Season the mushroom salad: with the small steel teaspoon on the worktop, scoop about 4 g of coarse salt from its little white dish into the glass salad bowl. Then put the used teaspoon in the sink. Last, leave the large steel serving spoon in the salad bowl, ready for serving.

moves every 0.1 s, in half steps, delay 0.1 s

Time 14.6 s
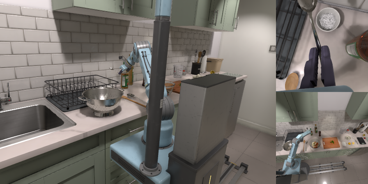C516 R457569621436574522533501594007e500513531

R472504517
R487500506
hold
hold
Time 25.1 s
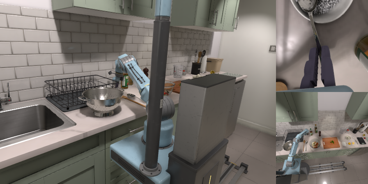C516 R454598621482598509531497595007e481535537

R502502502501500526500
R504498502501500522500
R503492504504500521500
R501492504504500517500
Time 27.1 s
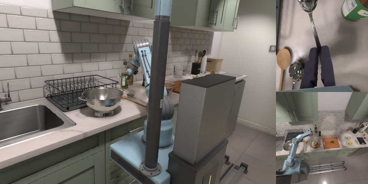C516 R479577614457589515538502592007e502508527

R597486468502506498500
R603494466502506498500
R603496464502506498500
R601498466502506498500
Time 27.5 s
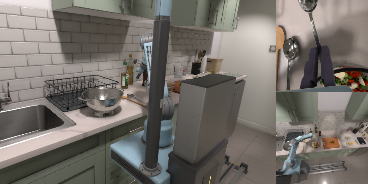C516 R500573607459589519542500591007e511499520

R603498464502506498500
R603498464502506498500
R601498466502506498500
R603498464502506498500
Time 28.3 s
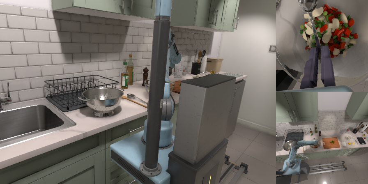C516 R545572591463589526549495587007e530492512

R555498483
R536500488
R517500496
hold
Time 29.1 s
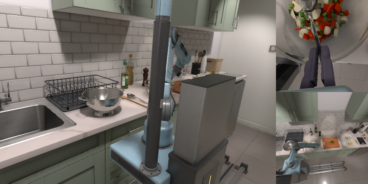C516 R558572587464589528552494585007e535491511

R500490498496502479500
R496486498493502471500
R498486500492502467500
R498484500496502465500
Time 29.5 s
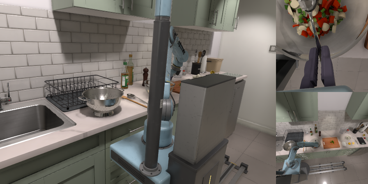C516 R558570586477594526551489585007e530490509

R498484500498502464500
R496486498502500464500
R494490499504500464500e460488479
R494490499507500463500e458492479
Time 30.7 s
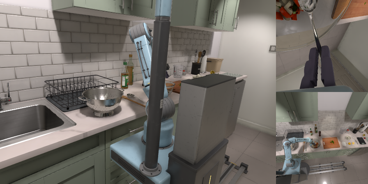C516 R553563586553578533526448582007e494490501

R480490498505502462500
R480490498507500463500
R482492496507500463500
R480494498504500464500
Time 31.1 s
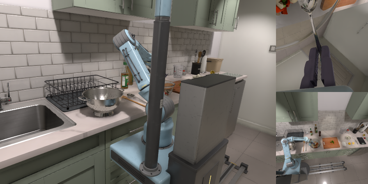C516 R549561585573559536510440579007e473501501

R482494498504500468500
R486494498505500476500
R490496499504500484500
R496498500501500492500
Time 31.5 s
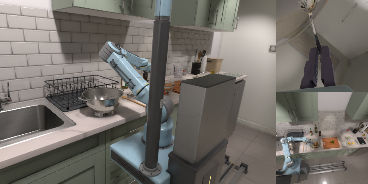C516 R545559584584539538495436577007e456517502

hold
hold
hold
hold
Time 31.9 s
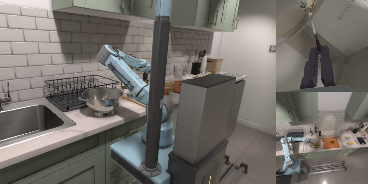C516 R545559584585536538493436576007e453520502

hold
hold
R489482507498490504500
R474464515495478509500
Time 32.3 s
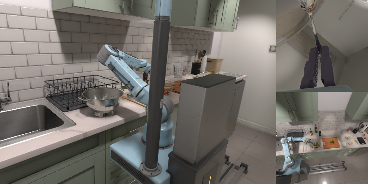C516 R545559584585536538493436576007e454520502

R455460523492472513500
R434472532490470515500
R412488542490470515500
R400498544492470513500
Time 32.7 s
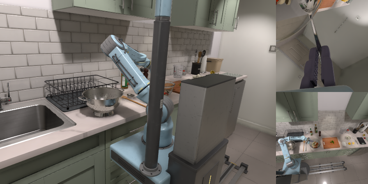C516 R535552589573546551484439578007e462506494

R392506545492468513500
R394508543490470513500
R396508546492472513500e531480510
R397514548492476513500
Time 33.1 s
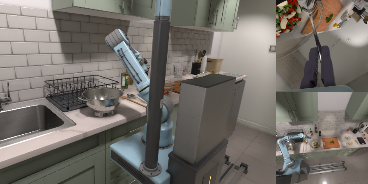C516 R512552599555556562472442577007e468499491

R401520550495478511500
R403524551495482509500
R403526553495482507500
R403528553495482507500
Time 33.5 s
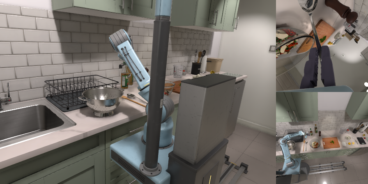C516 R490556610540563567465443574007e470500497

R405526551495484507500
R403528553495484507500
R407532555497484508500
R417536556497486506500
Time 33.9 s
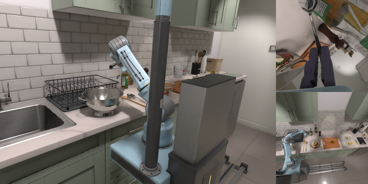C516 R469562621528568568459444572007e468509508

R434546560498490504500
R454560561
R477562543
R489556521
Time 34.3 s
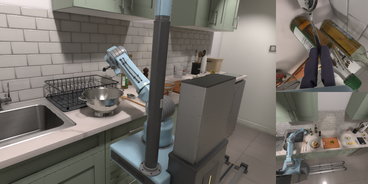C516 R454572634521570569455444570007e466524521

R497544508
R502538502
R502530500500498500500
R500518498500496502500
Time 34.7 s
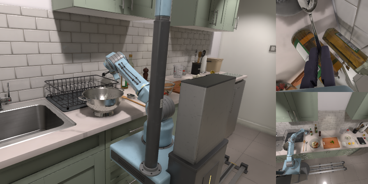C516 R452582636521569569455444570007e465531524

R498512500500488504500
R498508500497482506500
R498508498497478508500
R494508497495476507500
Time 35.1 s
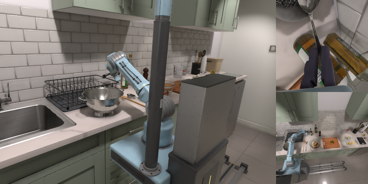C516 R452586636513570570451443566007e467529524

R495506495493478509500
R497506496491484509500
R499508492487494510500
R501510490482504512500
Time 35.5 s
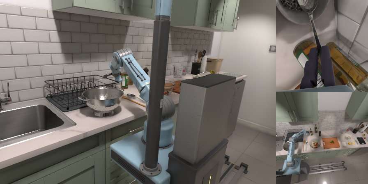C516 R451587635498574567445443561007e475523527

R506510487480516512500
R506512485476524511500
R506512483476526511500
R508512481478528511500
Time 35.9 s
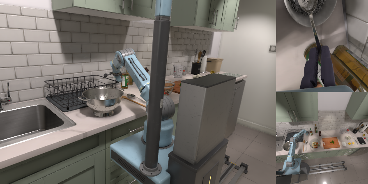C516 R452590633497583556457449574007e478524529

R506512481480530514500
R504512480480528514500
R504512482478528513500
R502510482478528513500
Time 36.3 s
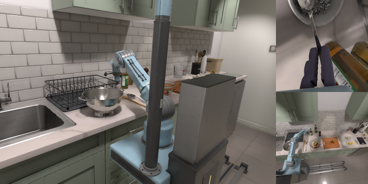C516 R453592628499591542479459589007e478526531

R500510484478526513500
R500510484478526515500
R498510486476526517500
R498512486476524517500
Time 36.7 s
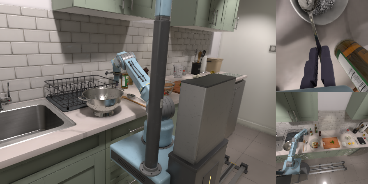C516 R453594625497596527502473596007e479530534

R497512488477522519500
R497510488479520522500
R499510492483514524500
R500510496487508525500
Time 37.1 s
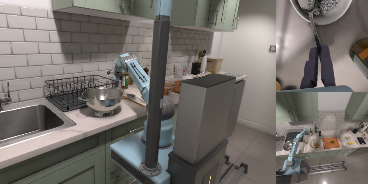C516 R453597622486598511522492597007e483534538

R502506498493504527500
R502502500497502528500
R504496502501500524500e539484507
R503494504502498520500
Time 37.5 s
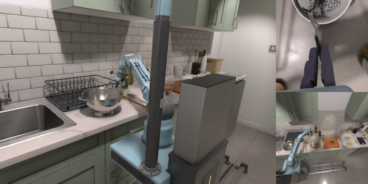C516 R453598621467594506527504596007e490533541

R503492504502500516500
R502494502503500512500
hold
R500498500
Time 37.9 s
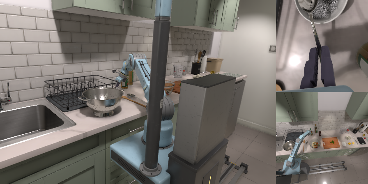C516 R454597622455589507526505596007e496531542

hold
hold
hold
R503496504507498491500
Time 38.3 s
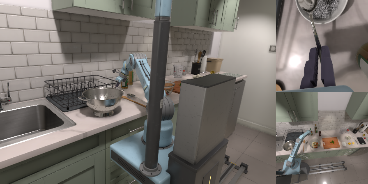C516 R454596622455589507526505597007e496530542

R507488509515496480500
R509482511518496472500
R510482513520496470500
R508482513522494470500
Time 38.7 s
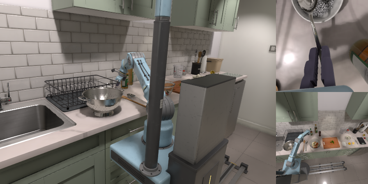C516 R455594623466593514523494597007e492529539

R508482513522492468500
R506482513522490468500
R504482515522490470500
R503480512522488470500
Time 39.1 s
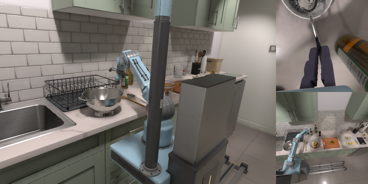C516 R457591626487595528513474596007e485526535

R503482512522486470500
R500482514522486470500
R500484514520486472500
R498486514520484472500
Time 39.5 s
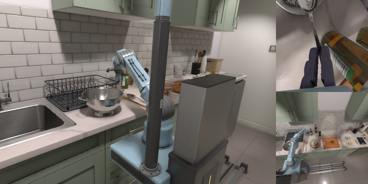C516 R457586629504590543496457590007e478526530

R497484512520482472500
R495486511519482474500
R497488512519482474500
R495494511517482476500
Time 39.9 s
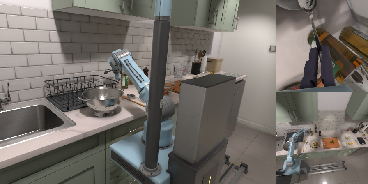C516 R457583632515581557475447581007e472526526

R491500509515484480500
R493506505512488485500
R496510503507492489500
R498510502503496494500
